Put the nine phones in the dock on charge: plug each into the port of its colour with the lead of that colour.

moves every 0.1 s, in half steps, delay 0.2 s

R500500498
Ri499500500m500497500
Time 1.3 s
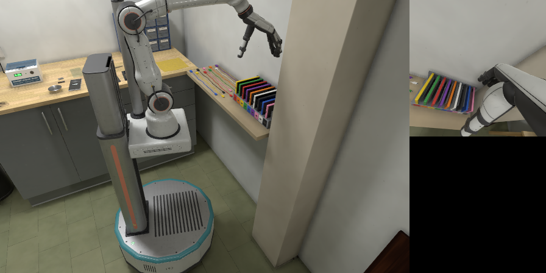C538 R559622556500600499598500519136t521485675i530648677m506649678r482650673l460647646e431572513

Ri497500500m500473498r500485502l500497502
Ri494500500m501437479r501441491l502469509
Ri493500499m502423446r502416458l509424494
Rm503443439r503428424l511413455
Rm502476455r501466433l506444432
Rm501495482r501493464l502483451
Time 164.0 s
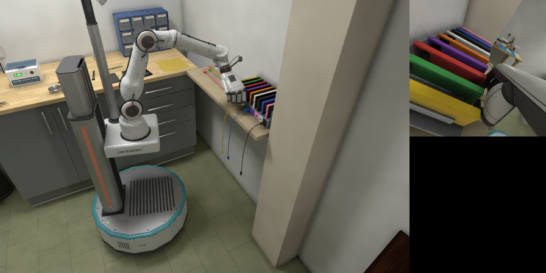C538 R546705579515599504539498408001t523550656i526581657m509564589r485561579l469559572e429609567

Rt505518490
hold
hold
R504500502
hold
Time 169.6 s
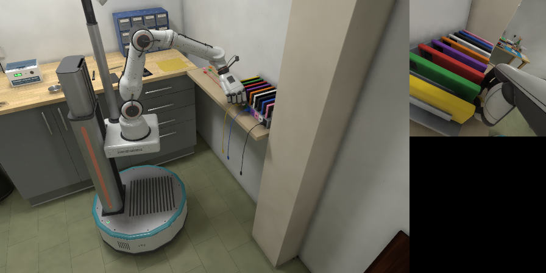C538 R547705579520598508545498411001t524551656i526581658m509564589r485561579l469559572e425607565

R506498502
hold
hold
hold
hold
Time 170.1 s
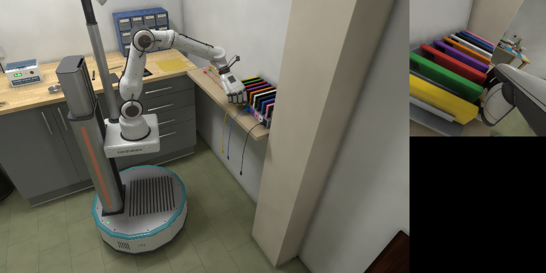C538 R547705580520598508545498411001t524551656i526581658m509564589r485561579l469559572e426608565

hold
hold
Rt506523487
R504498502
hold
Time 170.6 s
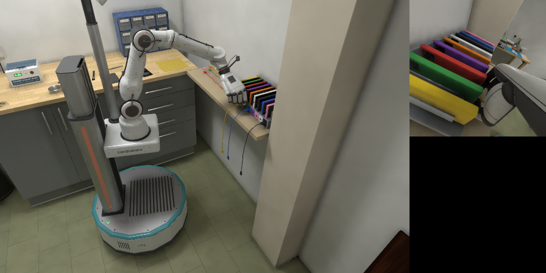C538 R547705580520598508545498411001t524551656i526581658m509564589r485561579l469559572e426607565

R506498503
hold
hold
R508498503
hold
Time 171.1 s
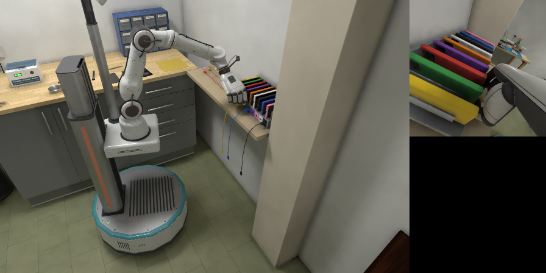C538 R547705580520598508545498411001t524551656i526581658m509564589r485561579l469559572e427608565

hold
hold
hold
R500500500
hold
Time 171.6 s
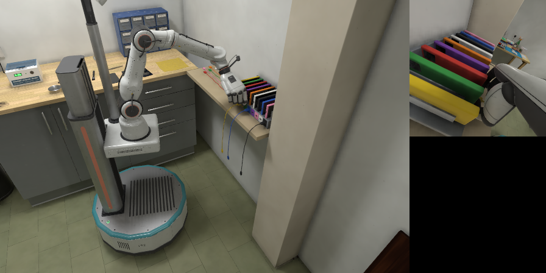C538 R548705580520598508545498411001t524551656i526581658m509564589r485561579l469559572e427608565

hold
hold
R500498498
hold
hold
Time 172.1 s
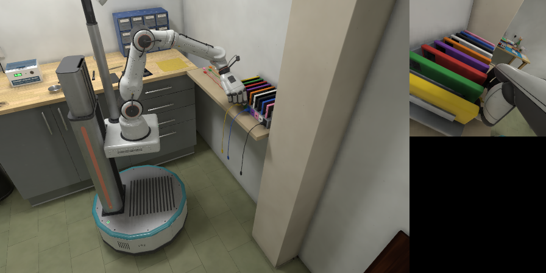C538 R548705580520598508545498411001t525551656i526581658m509564589r485561579l469559572e426607565

hold
hold
hold
R498498498
hold
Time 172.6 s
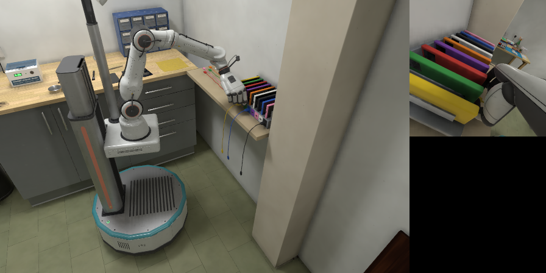C538 R548705580520598508545498411001t525551656i526581658m509564589r485561579l469559572e426607565

hold
Rr501500499
Ri504479487r501500500
R502498500t503519490i503483490l499500500
R504498502t501508497i501493497
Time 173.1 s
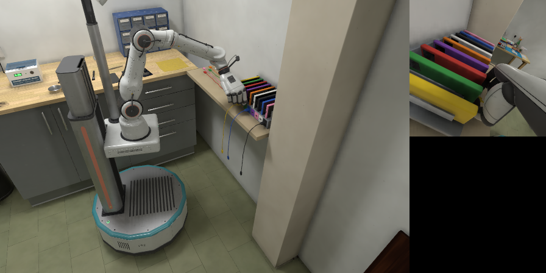C538 R547705580520598508545498411001t526551656i526581658m509564589r486561579l469559572e426607565

R508498501t500499500i501500500
Ri500501500
Rt501497500i500502500r499500500l501500500
Rt502497500i500503500
Rt501494500i499507500m500499502r499499501l501499501
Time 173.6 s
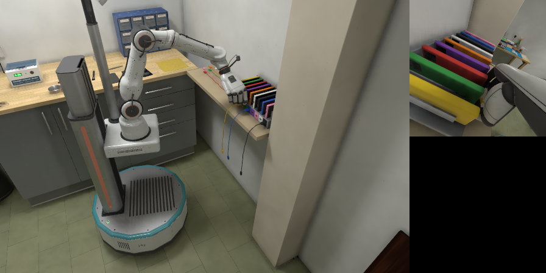C538 R548705580520598508545498411001t525550656i526581658m509564589r487561579l467559572e427608565

Rt501492500i499509499m500499507r500500505l500500504
Rt501492500i499508499m500499508r500498505l501499506
Ri499505499m500500509r500497510l502497509
Rt501497499m500500508r500499506l501498505
Rm500499507r500501505
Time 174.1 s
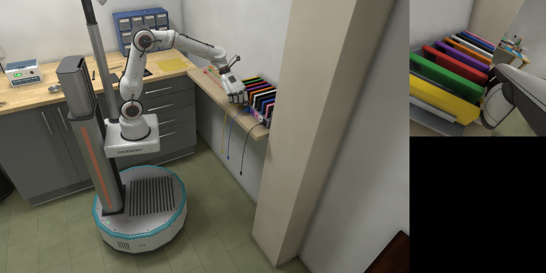C538 R548705580520598508545498411013t524542655i525591657m509563596r486559584l468558577e427608565

Rt501502500i500501500m500499505r500499505l501499504
R498496500t501509499i501495498m500499501r500499503l501499502
R496498500t502516496i502488495m500500496r500499498l501500499
R496498498t503522491i504481491l501501496
Rt502517492i503484493m500500495r500500496
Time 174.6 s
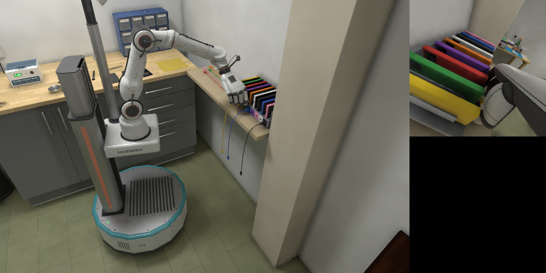C538 R548705580521598508545498411009t524545654i525590655m509562604r486557593l469555583e427608565

R496494496t501507497i501492498m500500496r500500496l501501497
R492492497t500499501i499499502m500500496r500501496l501501497
R485492493500504502500t500495502i499503503m500500496r500501496l501501497
R477496490498506504500t499486505i498512506m499500504r500500503l500499503
R473500486498506504500
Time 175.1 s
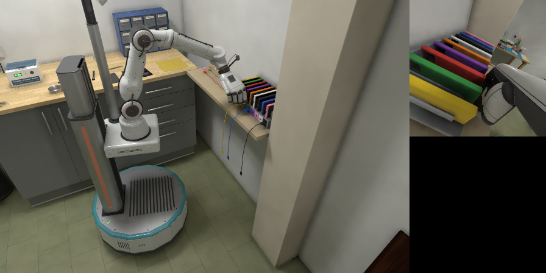C538 R547704580520598508545498411000t526558650i527577651m509562597r486558586l470557577e426607565

R473500486498506504500
R479502490m500500503r500500503l500500502
R488502495500502502500m500500503r500500503l500500503
R494504497m500500503
Rm500500503r500500503
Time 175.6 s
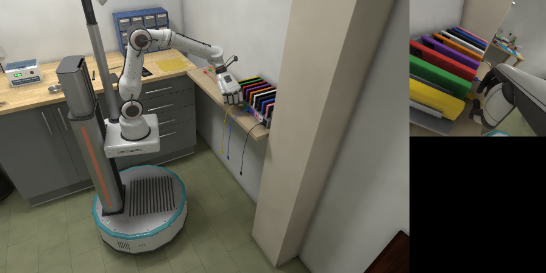C538 R541704577518598506541498409009t525545654i525588657m509562602r486558591l469556581e423606564

Rl501499502
R498498498
hold
R498502498
R498508498
R498512496
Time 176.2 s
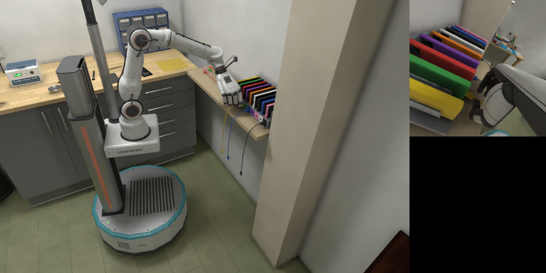C538 R541705577518598506540499408009t525545654i525589657m509561605r486558594l470555585e423606564

R498510496
R500506498
hold
hold
Rt500502500i500497500
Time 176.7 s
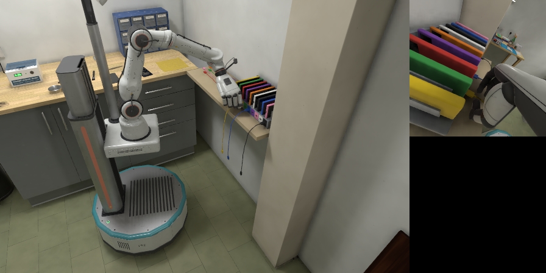C538 R541707576517598506540499408009t525545654i525589657m509561605r486558594l470555585e424607564

Rt500505500i500495500
R498498498i501495500
Ri501494499
Rt500502500i501494499
Rt500502500i500495500
Rt500503500i500495500
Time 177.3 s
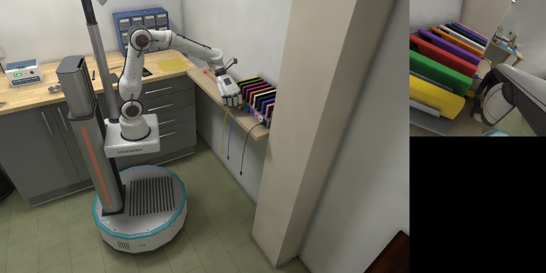C538 R541707576517598506540499408001t525550655i526582657m509561605r486558594l470555585e424607564

Rt500504500i500495500
Rt500504500i501495500
Rt500504500i501496500
Rt500504500i501495499
Rt500505500i500499500
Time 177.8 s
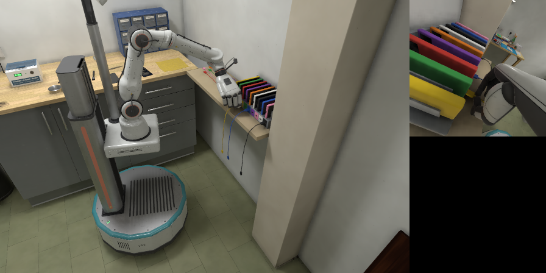C538 R541707576517598506540499408000t525554655i527576657m509561605r486558594l470555585e424607564

Rt500502498i500496498r500500499l500501499
Rt500504497i500494497m500500496r499500496l500501497
Rt500504497l501500496
R500496500m500500495r500500496l501501496
R502494502m500500495r500500496l501501496
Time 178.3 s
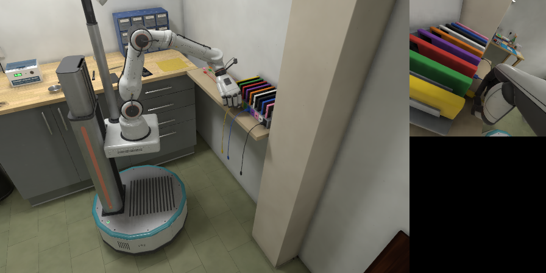C538 R541707576518598506540499408000t525555655i526574657m509561603r486558592l470556583e424607564

R506494503r500500496
R510496503m500501496r500501496l500501497
R514498505m500501498
R517498507500500500500r500501499
R517498509i501495497m500500501l500500501
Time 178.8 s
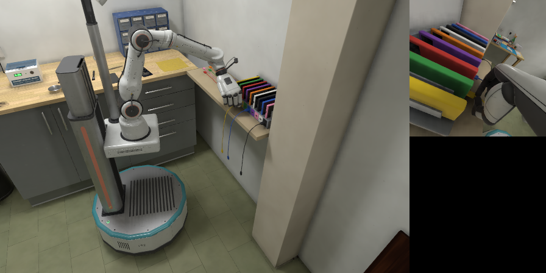C538 R541707577517598506540499408000t522555655i526574657m509562596r486558586l470557577e424607564

R517498511r500500501
Rl501499501
Rm500500501
R510498505
hold
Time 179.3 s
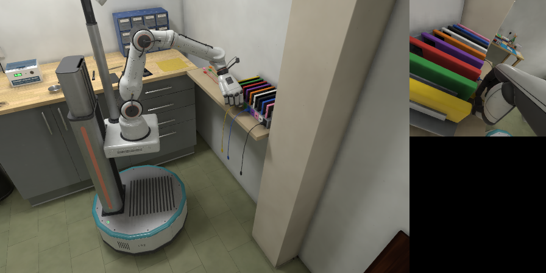C538 R543706577517598506539499408000t522556654i526575657m509562597r486558586l470557578e426607565

hold
R502498502
R496498498t502501499i500498498m500500502r499500502l500500502
R494498498t502494500i499506499m500500503r500500503
Rt501490500i498513499l500499502
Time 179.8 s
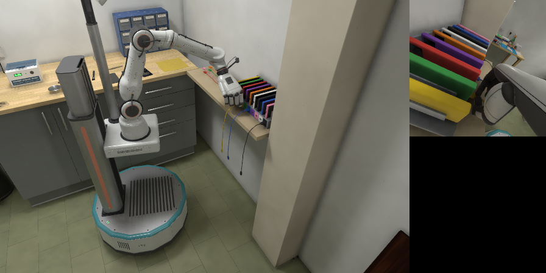C538 R543706577518598506540499408000t523556654i526575657m509562597r486558587l470557578e426607565

R498496500t500489501i498513500m499500503r500500503l500500502
R498494498m499500503r500500503l500500502
R496488498m500500503l500500502
R494482497m500500503r500500503l500500502
R490482497t501497500i500502500m500500503r500499502l501500502
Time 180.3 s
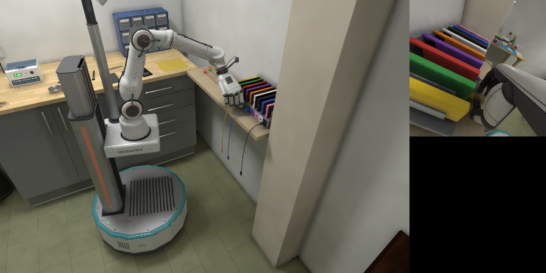C538 R542706577517598506540499408009t524545655i525589657m509562602r486558591l469556582e425607565

R486486497498498500500l501500502
R476482498496494500500t500498500l501499501
R462474499496490500500
R447466508496484500500
R438462523496476500500
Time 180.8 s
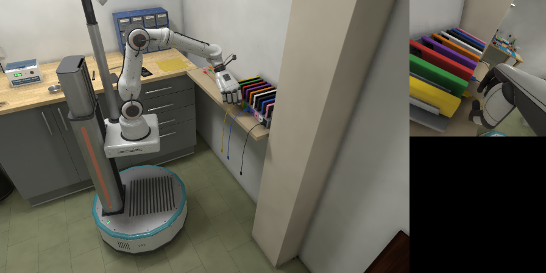C538 R538701577517598505543497410013t525542655i525591657m509562605r486557594l470556584e421606563

R431464544496468500500
R425468562496462500500
R424474582498456502500
R426478598500452502500
R435482610502450502500
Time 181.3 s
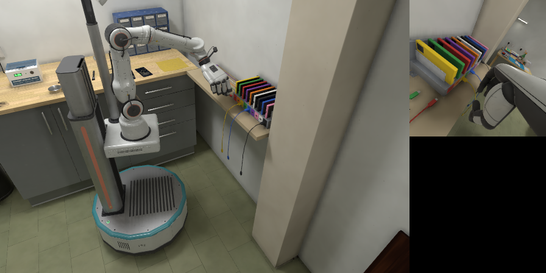C538 R520692588517598505566493425013t524542655i525591657m509562605r486557594l470555584e402603555

R445486617502450502500
R460492624502452504500
R470498629502456504500
R483502634502458502500
R489504635502458502500
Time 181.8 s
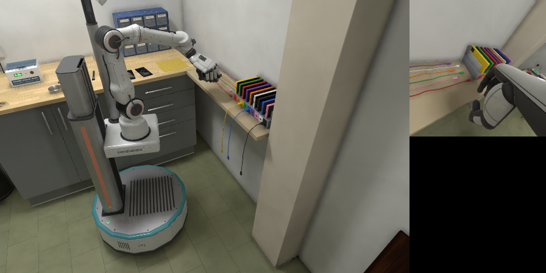C538 R504689619512599510592492461013t524542655i525591657m509562605r486557594l470555584e394603549

R491504639504458502500
R493504637504460502500
R493504637504460502500
R493506639504458500500
R493510635504460500500
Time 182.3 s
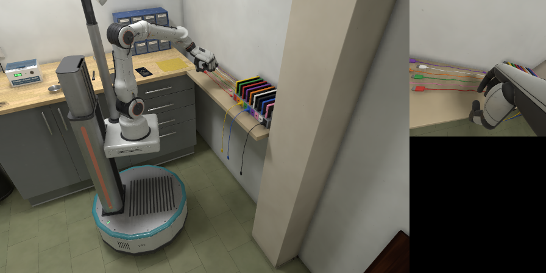C538 R500690655507599512600494498013t524542655i525591657m509562605r486557594l470555584e404603560

R491514633504464500500
R488524625506468502500
R486532620506472502500
R485540608504476500500
R485540589504482500500
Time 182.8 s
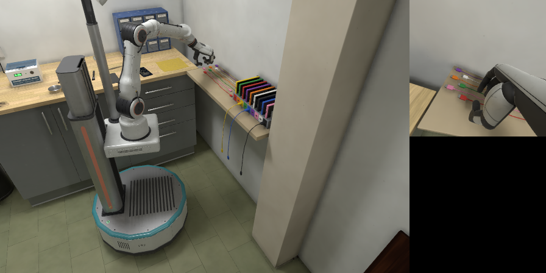C538 R496694691501599514595495531013t524542655i525591657m509562605r486557594l470555584e414607579

R489538567506486502500
R494530545504490500500
R496520524504496500500
R499510510
R500504502
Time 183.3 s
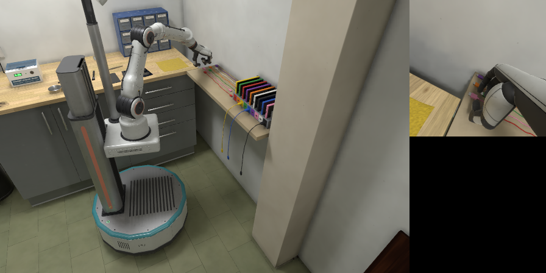C538 R492704710499599514590495544013t524542655i525591657m509562605r486557594l470555584e420614593

hold
hold
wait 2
R508504497t500503499i500498499
R516512495t501506498i501495498m500500498r500501498l500500499
R520520494t500502499i500498499m500500501r499500500l500500501
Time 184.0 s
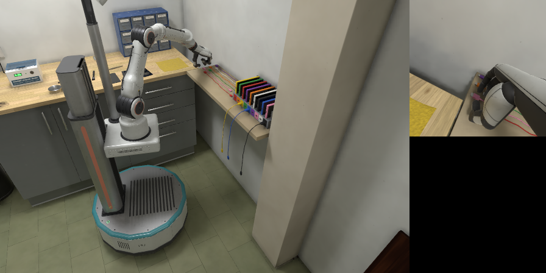C538 R492705711499599515590494544013t524542655i525591657m509562605r486557594l470555584e421615594

R518520497t500504499i500496499m500500498r500500498l500500498
R510516497t501506498i501494498m500500495r500500496l501501496
R502510498t501508498i501493497m500500495l501501496
Rt500497502i500502502m500500503r500500503l500500502
Rm500500503r500500503l500500503
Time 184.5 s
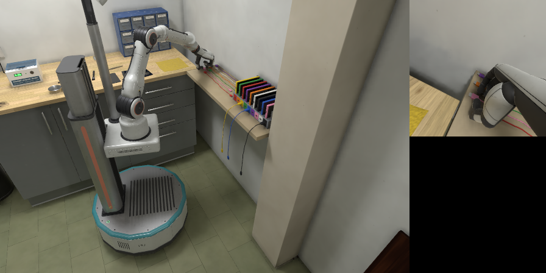C538 R497710711498599515590495544005t525548653i525586655m509562602r486557591l470556582e423617596

Rt499493503i499505503m500500503
Rt500502500i500497500m500500502r500500501l500500501
Rt500507500i500494500
R498498498500500502500
Ri501495500
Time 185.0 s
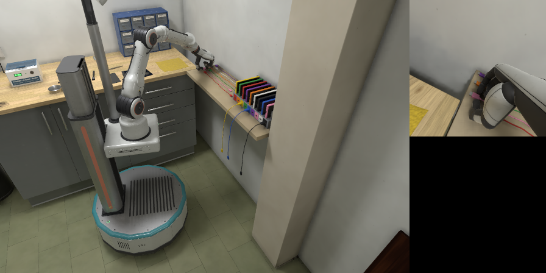C538 R497711711499599515590495544008t524545655i525588657m509561604r486557593l470556584e423617596

Rt500498500i500499499
Rt500501498i501496497m500501499r500500499l501500499
Rm500500496r500501497l501500497
R500494498t500504498r500500496l501500496
R500490498i500497500m500500496r500500496
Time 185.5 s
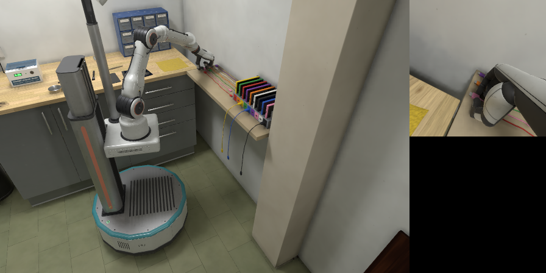C538 R496711711498599515590495544001t524550655i526583657m509561605r486557593l470556584e423617596

R500482498i500496499m500500496r499501496l500501497
R498478498t501505498m500500496l500501497
R498482498t501506498i501494498m500500496r500501497l500501497
R498490498t501507497i501494497m500501496r500501497l500501497
Ri501493497r500501497
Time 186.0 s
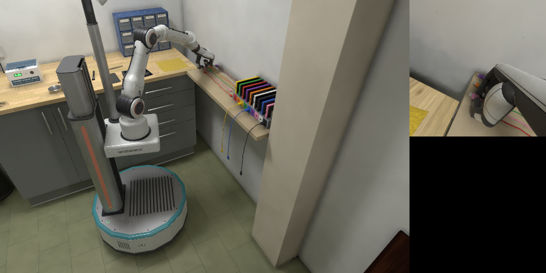C538 R497708711498599515590495544000t524550654i526582657m509562598r486558587l470557579e423616596

Rt501509496i501492496m500501497r499501497l500501498
hold
Rt502510496i502491496m500501497r500501497l501501498
R500496496r500502498
R500492496t502511495i502490495m500500499r500501499l501500500
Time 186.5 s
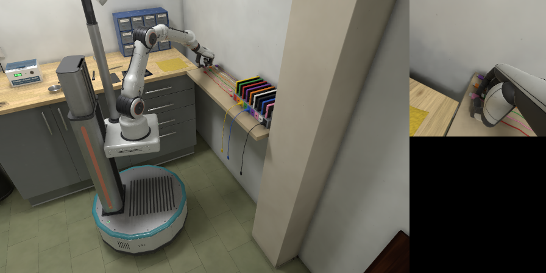C538 R496707711498599515590495544001t524550654i526582657m509563593r485559583l469558575e423616595

R500488498m500499502r500500501
R498486498t502512494i502488494l500499502
R498486498t502513494r500500501
Ri502487494
Rt502514493i502487493l501500500
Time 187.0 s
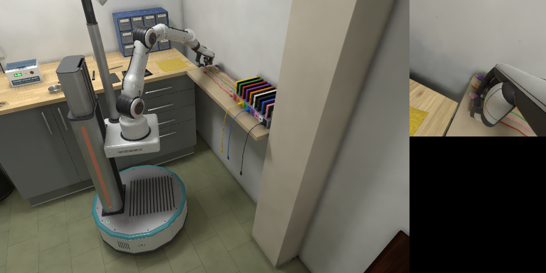C538 R496705711498599515590495544000t525550655i526582657m509563593r486560583l469558575e423616595

hold
Rt502515493i503486492
R500496498t502516492i503485491m500500499r500500499l500500499
R500494498
R500492498t503517492i503484491
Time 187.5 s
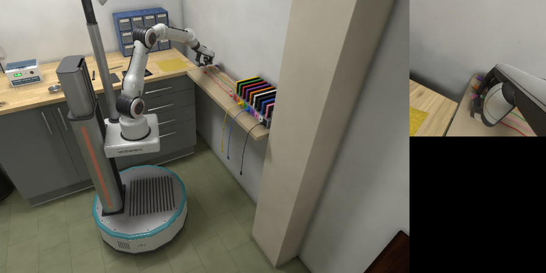C538 R496705711498599515590495544000t525550655i526581658m509563594r486560583l470558576e423616595

R498484496
R500474494t503518491i503483490m500501499r500501499l501501499
R501460490500504500500
R503450484500506500500t503519490i502482489m500501498r499501498
R502438480500508500500
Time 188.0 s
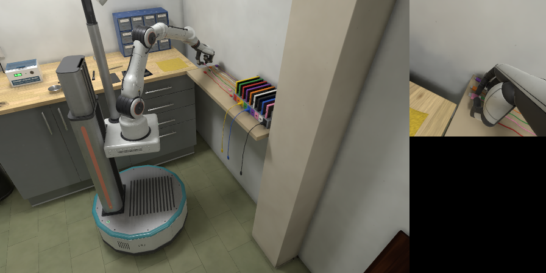C538 R497701710498599515590495544000t525551655i527581658m509563592r486560582l469559574e422615594

R504424474500510500500t503520489i504481489m500500498l500500499
R506408469500512498500
R507396463500514498500
R509382459498516500500
R512372453498518500500
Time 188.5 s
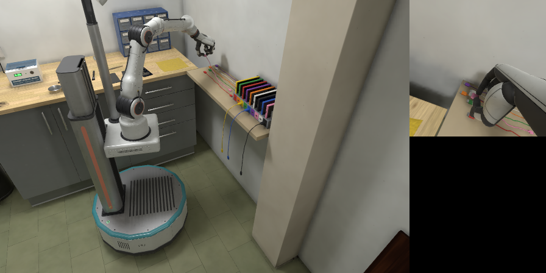C538 R498681704500599516594494535001t525551655i525581657m509564590r485560580l469559573e419612588

R512366449498520500500t502521488r500501499l500500499
R512364445498522500500
R513366439498524500500
R513378433498524500500
R510392423498526500500
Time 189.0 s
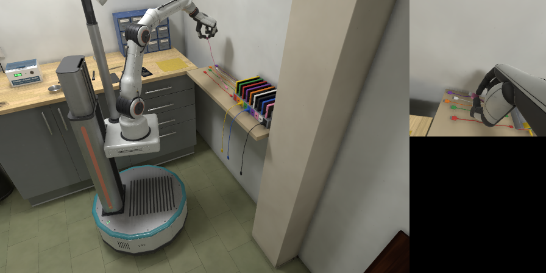C538 R502646691503599516598494516001t525551655i526581657m509564590r485561580l468559572e417609584

R509406415498528500500
R510420405498528500500
R510432397498530502500
R507446387496532502500
R506458379496532500500
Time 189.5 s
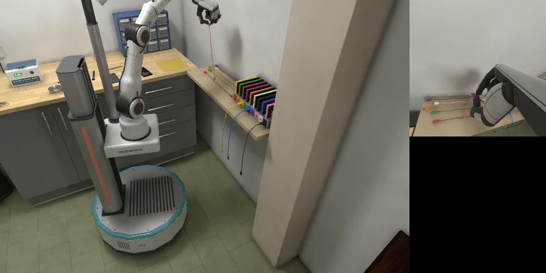C538 R506621669507598516599494491001t525551655i526581657m509564590r485561580l468559572e418609581

R506474371496534500500
R507486361496536500500
R506494357496536500500
R506500355498536502500
R508508357496536502500
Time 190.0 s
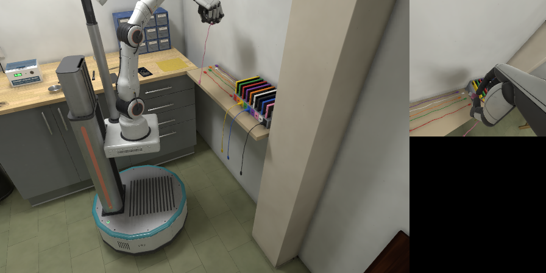C538 R508613636512598513592494461001t525551655i526581657m509564590r485561580l468559572e412605569

R511516361496536500500
R516526370496534500500
R522536374496530500500
R528548379496528500500
R531560383496528500500
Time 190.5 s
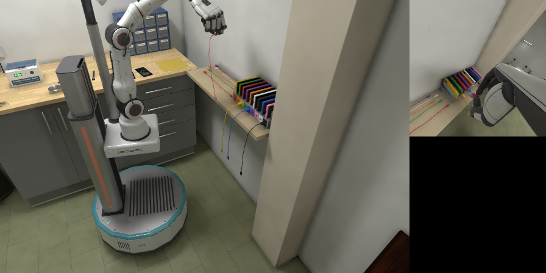C538 R512617600514598510576496435001t525551655i526581657m509564590r485561580l468559572e402603556

R535572391496526500500
R540582398498522500500
R544594404498522500500
R549602410498520500500
R551610416498518498500
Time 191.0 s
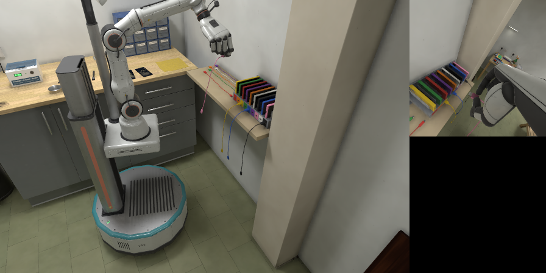C538 R522635571515599507560496420000t525551655i526582658m509564590r485561580l468559572e397603553

R552614420498516498500
R550612428498514498500
R549608438500514498500
R548604450500512498500
R547602458498510498500
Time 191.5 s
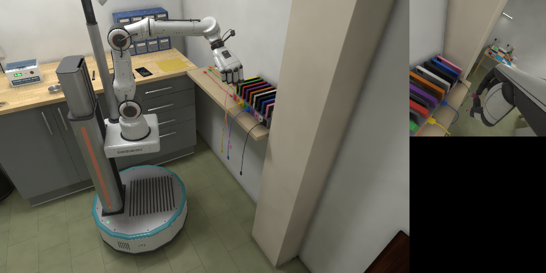C538 R536664551516599505548497412000t525551655i526582658m509564590r485561580l468559572e404603555

R544594468498508498500
R538586475498506498500
R533576483498504498500
R527564492500504498500
R522552500
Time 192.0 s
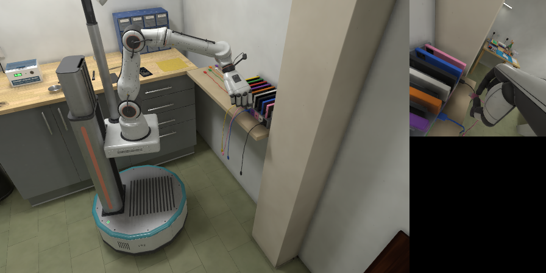C538 R548689542516599504541497409000t525551655i526582658m509564590r485561580l468559572e419605556

R518542505
R514532505
R510524505
R506514503500500498500
R502508502
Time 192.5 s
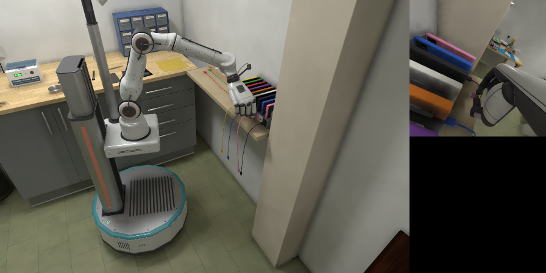C538 R554701542516599504540497408000t525551655i526582658m509564590r485561580l468559572e428608557

hold
hold
hold
hold
hold
